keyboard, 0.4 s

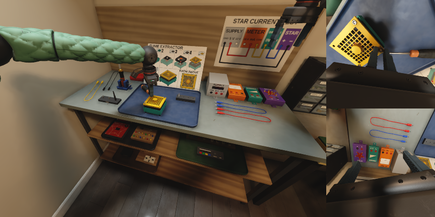R 513 113 583, 0 100 0, -99 0 -11, 110. L -71 380 619, 0 100 0, -33 0 95, 15. Camera 1260, 0 62 78, 100 0 0

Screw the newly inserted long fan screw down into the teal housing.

L> q45
